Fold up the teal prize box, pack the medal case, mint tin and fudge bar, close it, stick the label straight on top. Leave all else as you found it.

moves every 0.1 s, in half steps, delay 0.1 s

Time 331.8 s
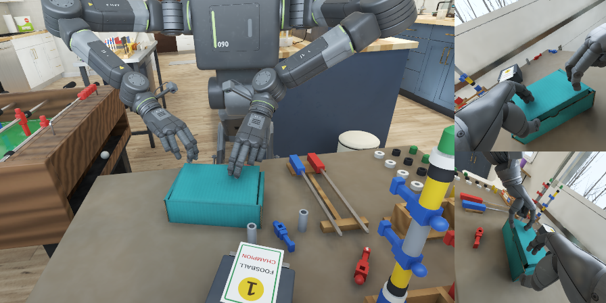C529 R463591408524596484568472432050t515514624i524580625m506580625r490540566l479539559e381505464 L497594396472596491519515597041t516479624i523425625m507421626r490460563l479461557e584511423

R500542506 L500520503539498488500t499505501i500498500r500500502e475482494
R501528504 L500514500526500492500m499500500r500500502l500500501e489496497
L501512504514500498500m499500502
hold
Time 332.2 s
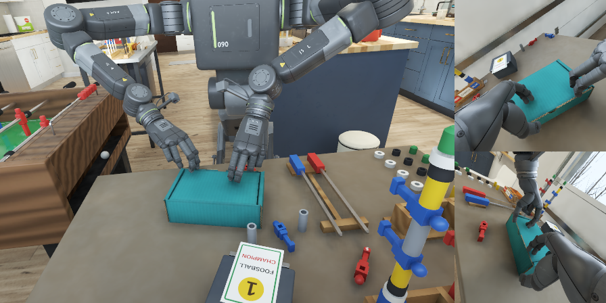C529 R463598409524596484568472432050t515514624i524579625m506580625r490540566l479539559e380513464 L497596396478597509519495598046t515484625i523423625m507423623r490460566l479461559e580507422

Ri499500500 Lm499499503
Lm499499503
R501490501 L503502509m499499504
R501468499 L504480507504500499500
R499458493503504503500t500506500i500495500m500495500 L507466493496500498500t500494499i500505500m500504501
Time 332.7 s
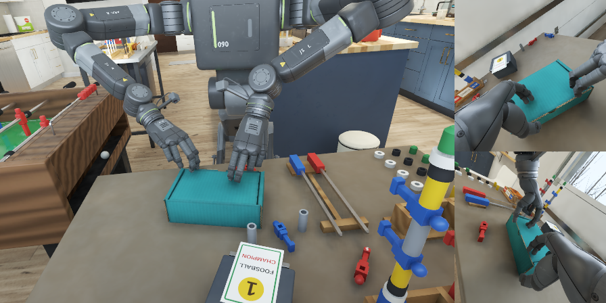C529 R463598409524596484568472432050t515514624i523579625m506580625r490540566l479539559e380513464 L497595397478597510519495598047t515484625i523423625m506422624r490460566l478461559e580507423

R495464486504510504500t500511500i500489500m500489500 L511460465480500499500t500488500i500511500m500511499
R491478479508516506500t500512500i500488500m500489500 L517466445467500501500t500488500i500512500m501513499
R487484474508518506500t500511500i500489500m500489500e530448474 L520472437462498503500t501497500i500501500m500504499e515510505
R487486471510518507500t500510500i500491500m500490500e536444471 L520476434462498503500t501485496i499506498m500509497r500500498l500500498
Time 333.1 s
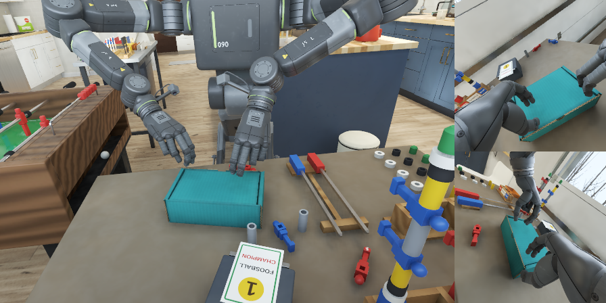C529 R462592406521597485564475428031t515524624i523570625m506570625r490540566l479539559e382504462 L499589391478598500519504598028t515474625i524432625m506431626r490460566l478461559e583505423

R487486471510518507500t501507498i500497499m500496499r500500499e536450474 L519478435460500502500t500499500i500501500m500501500r499500500l501500500
R487488474510518507500t500499500i500499500m500499500r499500500 L519484438460500502500t501490498i500507499m500506499r500500499l501500499
R487484471508518506500t501500500i501500500m500499500 L517488440460500502500t500504501i501498501m500499501r500500501l500500501
R487486474508518506500t501512497i499493499m500493498r500500498l500500499e530466482 L517498442460498502500t500499500i500501500m500501500
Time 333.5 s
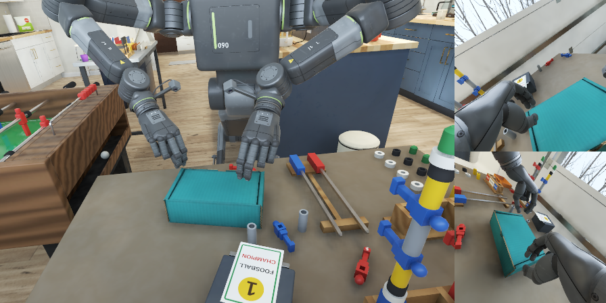C529 R459590401516598490556482419015t515533623i523563625m506563625r490540566l479539559e388495457 L502585377477594475518530594016t515467623i523436625m506436625r490460565l479461559e586508424

R487486474508518506500t500500501i500499500m500499500r501500500l500500501e522476488 L516506444460498502500t499505501i500499501m500498501l500500501
R485486473510518507500t500503500i500499500m500499500l501500500e520478489 L514512445460500502500
R485488473510518507500t501511496i499495498m500495498r500501498l500500498e522482488 L514518448460500502500
R487486471508518506500t500502499i500499500m500499500r499500500l500500499e524478488 L516518447460500502500
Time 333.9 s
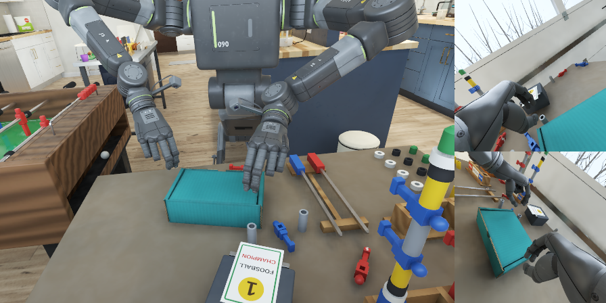C529 R455588395511599494546490412010t515535624i523560625m506560624r491540566l479539560e393489455 L505586365477584452517552583018t515469624i524436625m506436625r490460566l479461560e586517424

R487486474508518506500t499495501i501501501m500502501l500500501e524482488 L514522448460498502500
R489488480507514504500m500504502e517486492 L514522448460500502500
R496492490r500500501e509496495 L514522448460500502500
R499496499501502501500t500498501i500501500 L514516459467500501500
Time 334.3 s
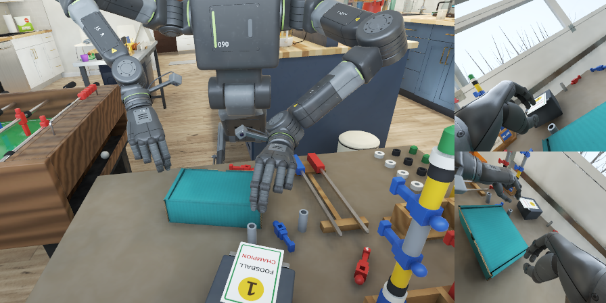C529 R453585390507600499536496407009t515535623i524559625m506560625r490540566l479539559e397486453 L508590353476569431517572567020t515470624i524436626m506436625r490460566l479461560e584529425

L506508480482500501500
L502500496
hold
hold
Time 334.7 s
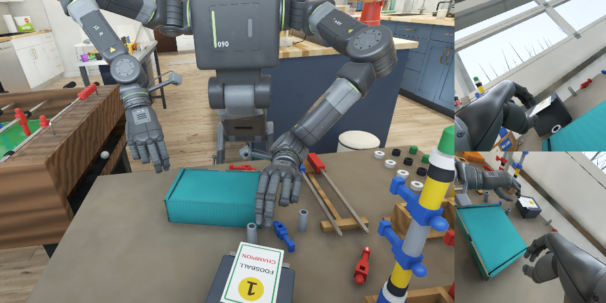C529 R452585390506600499535497406012t515533624i524560625m506560625r490540566l479539560e398485453 L510592347476558422516581556020t515470624i524436626m506436625r490460566l479461560e580535425

L495508483e487516501
L490516463e479532504
L487520454e466534502
L488514456e463524499
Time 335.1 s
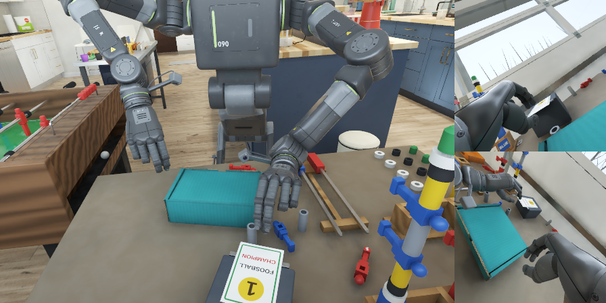C529 R452585390506600499535497406012t515533624i524560625m506560625r490540566l479539560e398485453 L508593344476558422516581556020t515470624i524436626m506436625r490460566l479461560e578538425

R501498501 L490506463e463514496
L492502471e470508495
L496496484
L497496494
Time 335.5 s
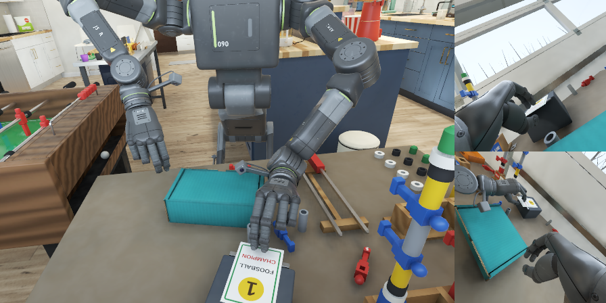C529 R452585390506600499535497406012t515533624i524560625m506560625r490540566l479539560e398486453 L506596336476558422516581556020t515470624i524436626m506436625r490460566l479461560e572541425

L500496500500498500500
L501498501t500498500i500503500m500503500
Lt500496500i500506500m500505500
Lt500496500m500505500
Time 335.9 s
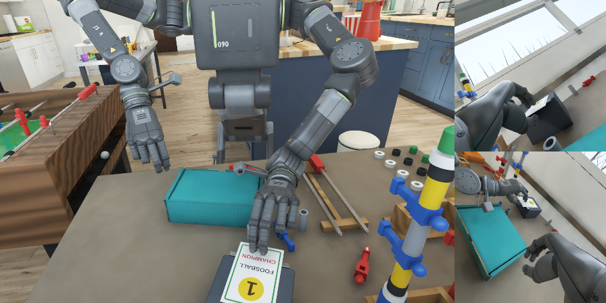C529 R452585390506600499535497406012t515533624i524560625m506560625r490540566l479539560e398485453 L506596335477558422516581556019t515470624i524436626m506436625r490460566l479461560e571541425

Lt500496501i500506500m500505500
Lt500497501i500506500m500505500
Lt500496500i500506500m500505500
Lt500494500i500506500m500505500
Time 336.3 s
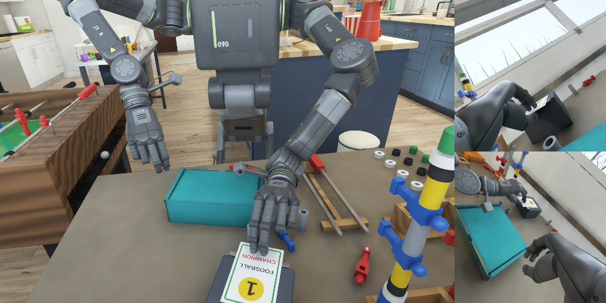C529 R452585390506600499535497406012t515533624i524560625m506560625r490540566l479539560e398485453 L506596335477558422516581556007t515465625i524444626m506443625r490460566l479461560e571541425

Lt500494500i500502500m500505500
Lt500493499i500501499m500501499
Lt500493498i499506498m500503498
Lt501489496i499506498m499505497r500500498l500500498
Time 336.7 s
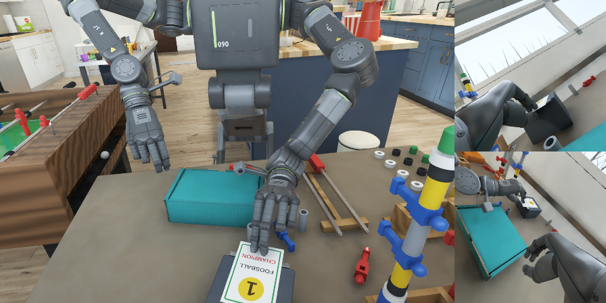C529 R452585390506600499535497406012t515533624i524560625m506560625r490540566l479539560e398485453 L506596336477558422516581556003t515464626i524447626m507446626r490460566l479461560e571541425

Lt501489496i499506498r500500497
Lt501487496l501500497
Lt501487496i498506498r500500497
Lm500504498r500500497l501499497
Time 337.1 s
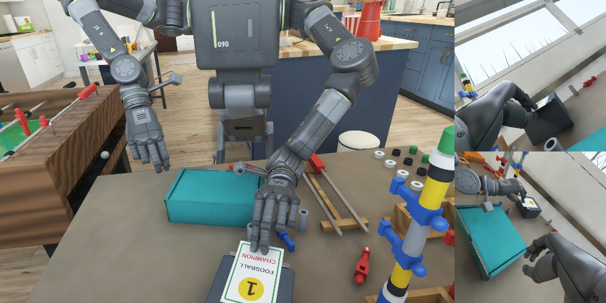C529 R452585390506600499535497406012t515533624i524560625m506560625r490540566l479539560e398486453 L506595335477558422516582556000t515463625i524449626m506447625r490460563l479461557e571541425

Lr500500497
hold
Lr500500497l500500498
hold
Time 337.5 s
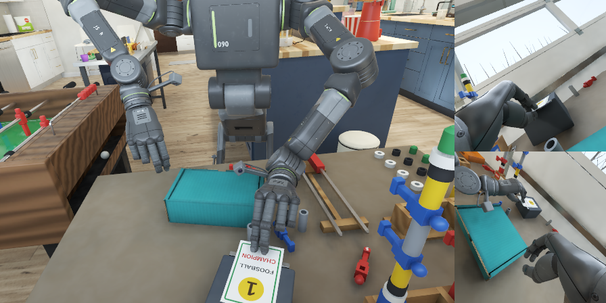C529 R452585390506600499535497406012t515533624i524560625m506560625r490540566l479539560e398486453 L506595335476558422515582555000t515462625i524449626m506447625r490460560l479460554e571541425

hold
Lr499499498l500499498
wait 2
Lr500499499l500499499
L501502501
L503494506
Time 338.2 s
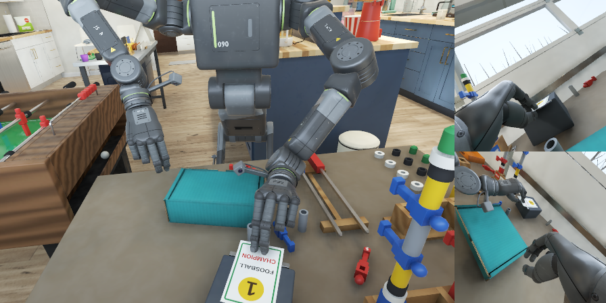C529 R452585390506600499535497406012t515533624i524560625m506560625r490540566l479539560e398486453 L506595335476558422515582555000t515462625i524448626m506447625r490459557l478459551e571541425

L504484510t500489496r500498499
L507472519
L509460530
L510450534
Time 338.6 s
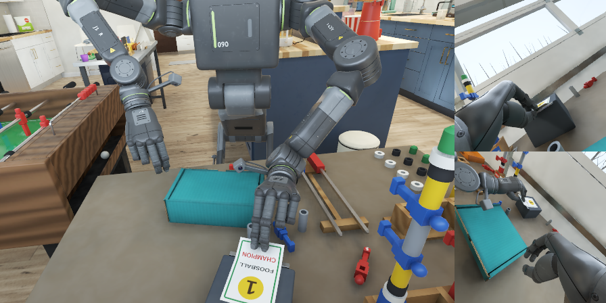C529 R452586389506600500535497406012t515533624i524560625m506560625r490540566l479539560e398486453 L506593336477558422516581556000t515460624i524449626m506447625r490457556l478458551e574539425

L512450536e540464501
L513448540e541462503
L514444547e547460506
L516440551e548462510
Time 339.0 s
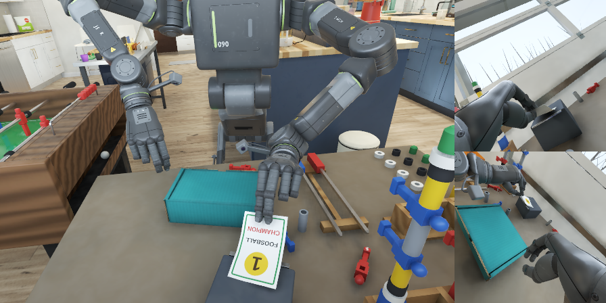C529 R452585390506600499535497406012t515533624i524560625m506560625r490540566l479539560e398485453 L508584343477558422516581556000t514460624i523451625m506447625r490457555l478458551e582533425

L514442550e544464511
L509460533
hold
hold
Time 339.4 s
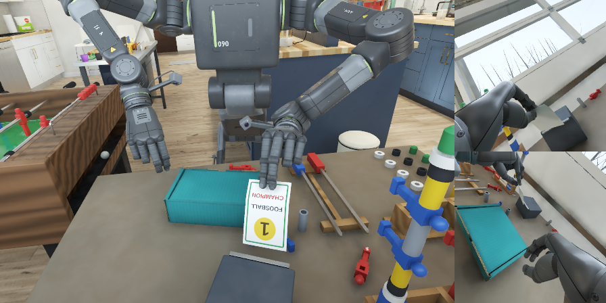C529 R452585390506600499535497406012t515533624i524560625m506560625r490540566l479539560e398485453 L511574352477558422516581556000t514460624i523451625m506447625r490457555l478458551e590526427

L500498500
hold
L497492508506506503500
L491486517517516506500
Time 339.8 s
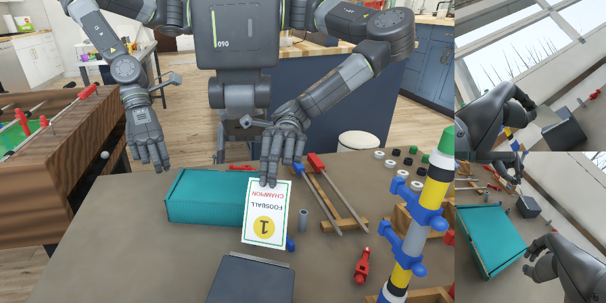C529 R452585390506600500535497406012t515533624i524560625m506560625r490540566l479539560e398486453 L511574352477558422516581556000t514460624i523451625m506447625r490457555l478458551e590526427

L487480527525526506500
L484480532527532505500
L482480533523536503500e532464514
L479484533518540502500e529472514
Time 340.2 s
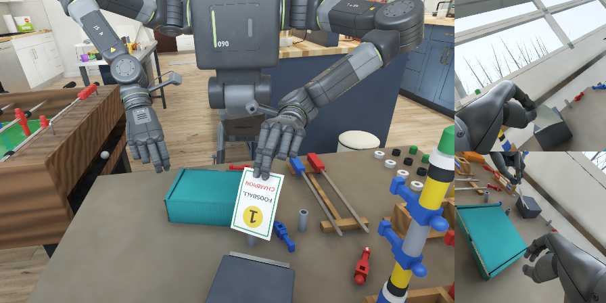C529 R452585390506600499535497406012t515533624i524560625m506560625r490540566l479539560e398485453 L508571357464567435522574564000t514460624i523451625m506447625r490457555l478458551e596521429

L479486533513542502500e528486515
L479486533510542502500
L479486533507542502500
L479492533504542502500
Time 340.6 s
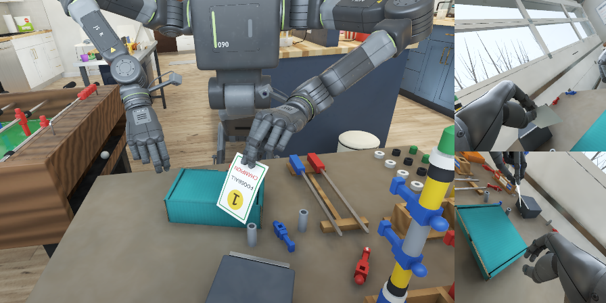C529 R452585390506600499535497406012t515533624i524560625m506560625r490540566l479539560e398486453 L503569363448572454538568563000t514460624i523451625m506447625r490457555l478458551e601517432

L479494531503538503500e523596533
L485496525500532503500
L491498520500528503500
L492500518500526503500
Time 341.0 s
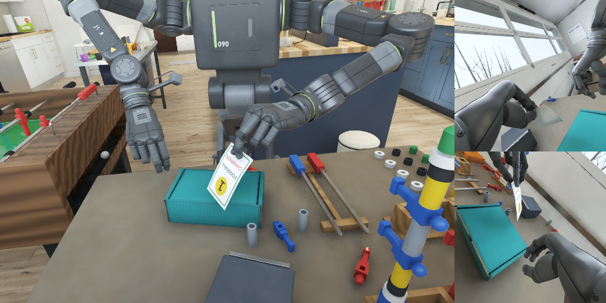C529 R452585390506600499535497406012t515533624i524560625m506560625r490540566l479539560e398485453 L499567370437572470552567553000t514460624i523451625m506447625r490457555l478458551e605532437

L487498524498530507500t502491497m500505498
L482496528495536510500
L479498531495540513500
L479498531495542515500
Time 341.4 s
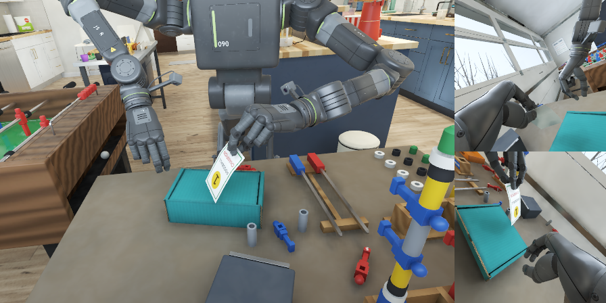C529 R452585390506600499535497406012t515533624i524560625m506560625r490540566l479539560e398486453 L496568374431570482559569541000t514461624i523451625m507448625r490457555l478458551e601553444

L478502532494542517500
L478504532494540517500
L478506532494538520500
L481510532495536521500
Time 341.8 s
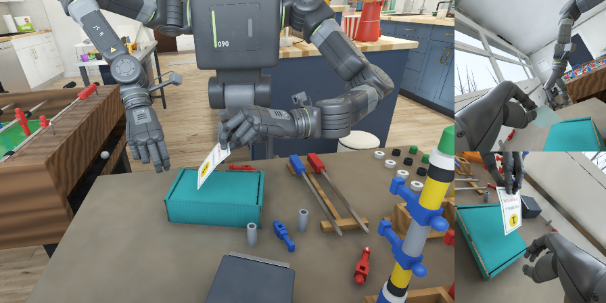C529 R452585390506600499535497406012t515533624i524560625m506560625r490540566l479539560e398486453 L492569380421562500560577522000t514461624i523451625m507448625r490457555l478458551e591562444

L487506524497526517500
hold
hold
hold
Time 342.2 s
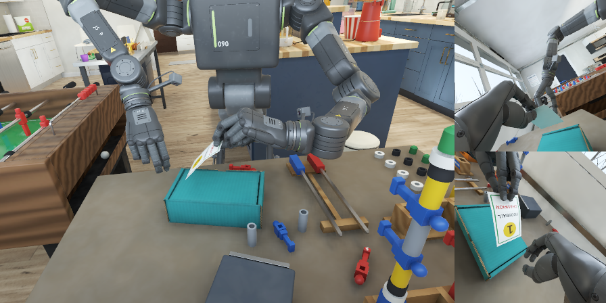C529 R452585390506600499535497406012t515533624i524560625m506560625r490540566l479539560e398485453 L489570385416553513554583510000t514461624i523451625m507448625r490457555l478458551e583565443

hold
L504520502499500499500
L506540503496500498500
L506548503
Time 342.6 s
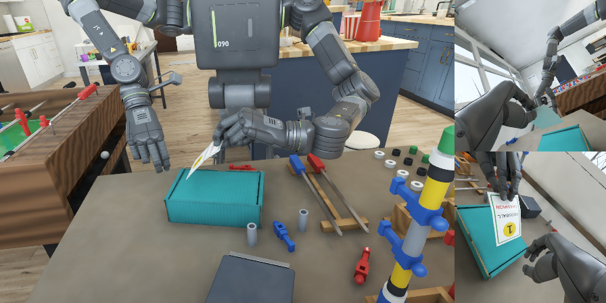C529 R452585390506600499535497406012t515533624i524560625m506560625r490540566l479539560e398485453 L489570385416553513555583509000t514461624i523451625m507448625r490457555l478458551e583565443

L504536502i500503499
L504530502499498501500
L504526502
L507526502
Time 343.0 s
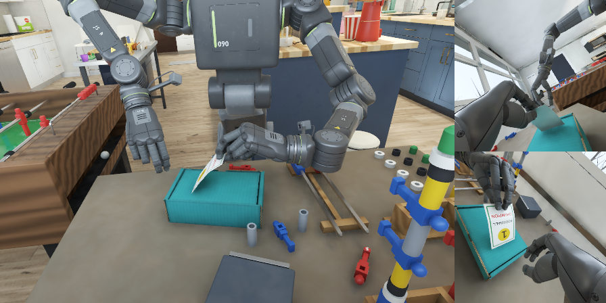C529 R452585390506600499535497406012t515533624i524560625m506560625r490540566l479539560e398486453 L490579385416554512555583508000t515461624i524451625m507448625r490457555l478458551e581568444

R507500502 L511526500
R543506496e506528483 L514528500
R582514488e517558465 L516526499
R605524486e525582454 L517526498
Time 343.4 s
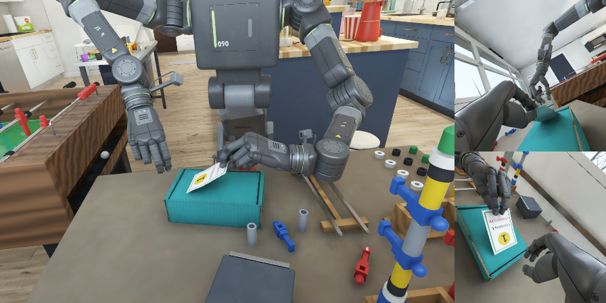C529 R455586389506600499535497406012t515533624i524560625m506560625r490540566l479539560e398487452 L492584385416553511554584508000t515461624i524451625m507448625r490457555l478458551e580569445

R599532486e527590458 L517526498
R570536492e525574468 L514526500
R538534497 L513524502
R516534499 L507516502
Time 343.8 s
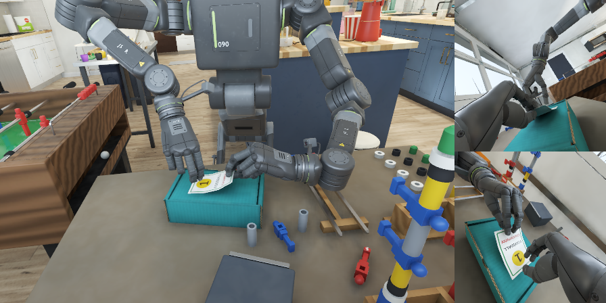C529 R473592387506600500535498406012t515533624i524560625m506560625r490540566l479539560e403502444 L495590384416553511554584508000t515461624i524451625m507448625r490457555l478458551e579570445

R507532502
R503520500 L499498501
hold
Lt503490497i499502499m499505497
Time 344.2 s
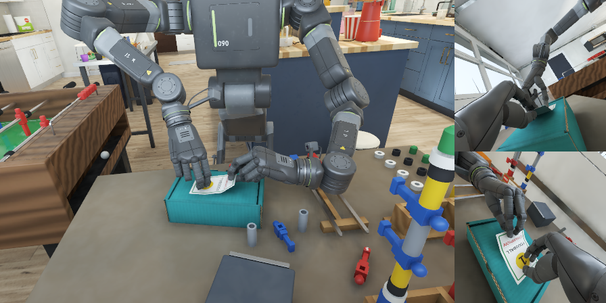C529 R475595386506600499535497406013t514532624i524560625m506560625r490540566l479539560e405507442 L496592385416553511554584508000t514461624i524451625m507448625r490457555l478458551e578570445

Rt502502500m500501501
hold
Rm501502502
Rt502503500
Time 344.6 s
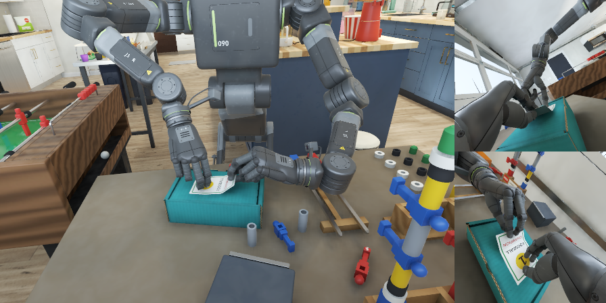C529 R475595386506600499535497406013t514532624i524560625m506559625r490540566l479539560e405506442 L496592385416553511554584508000t515461624i524451625m506448625r490457555l478458551e578570445

L500498497
Rt502504499
Rm500504501
Rm500504502
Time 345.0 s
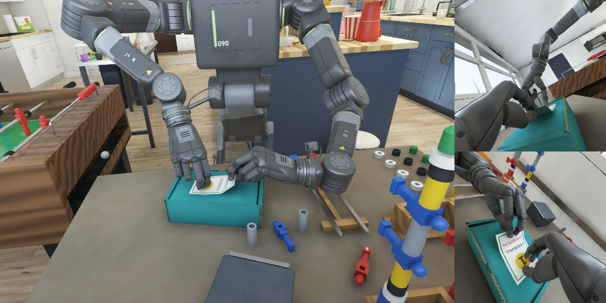C529 R475595386506600499535497406013t514532625i524560625m507559625r490540566l479539560e405506442 L496592384416553511554584508000t515461624i524451625m506448625r490457555l478458551e578570445

Rt503504499
hold
Rt503505499m500504502 Lt501495499i500501500m500502499
Rt503505500 L499496499t501500500i500499500m500501500
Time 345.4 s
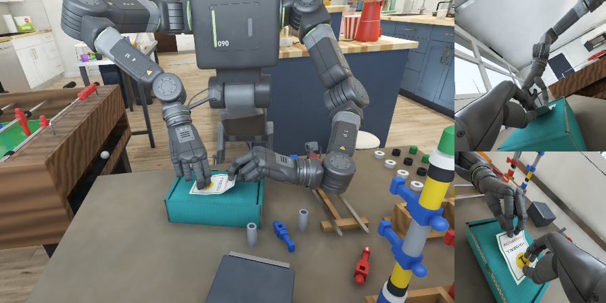C529 R475595386506600499535497406013t514532624i524560625m506559624r490540566l479539560e405507442 L496592384416553511554584508000t515461624i524451625m506448625r490457555l478458551e578570445

Rt502503500m500503502 L497494500t500501500m500499500
Rt501505499i499498500m500499501r500500499l500500499 L496492498t500502500i500498501m500498500
Rt500506498i499496499m500498500r500500497l500500497 L496494498t500499500i500499501m500499500
Rt500505499i500497500l501500497 L496494498t500500499i500497501m500499500
